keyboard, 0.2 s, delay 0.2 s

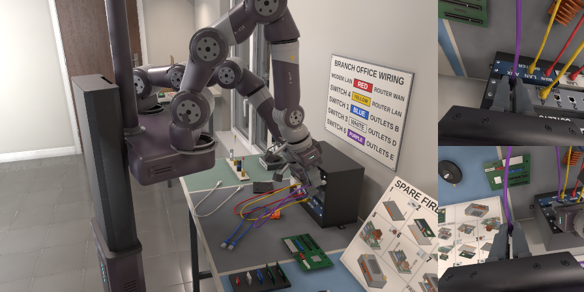R 260 473 895, 40 91 11, -26 0 97, 12. L 301 605 1070, 42 90 13, -26 -2 97, 12. Base. Camera 735, -1 38 93, 100 2 0

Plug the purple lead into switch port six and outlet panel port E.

R> x11 L> d2 x12
